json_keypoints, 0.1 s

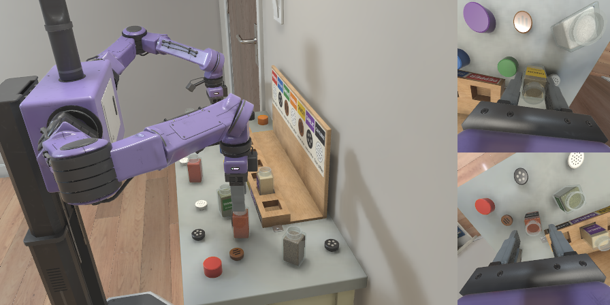R 434 -300 112, 0 0 -100, 21 98 0, 58. L 443 315 60, 0 0 -100, -6 100 0, 45. Base. Camera 340 -1089 660, 9 88 -47, 99 -13 -7
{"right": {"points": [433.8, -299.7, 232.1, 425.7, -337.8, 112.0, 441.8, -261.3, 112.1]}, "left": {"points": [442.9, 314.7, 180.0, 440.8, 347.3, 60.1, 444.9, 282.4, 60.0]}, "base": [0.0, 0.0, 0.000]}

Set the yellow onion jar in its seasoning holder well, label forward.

{"right": {"points": [433.3, -300.0, 232.2, 425.4, -338.0, 112.1, 441.4, -261.6, 112.3]}, "left": {"points": [444.4, 304.2, 212.2, 442.6, 331.8, 92.2, 446.1, 276.8, 92.1]}}
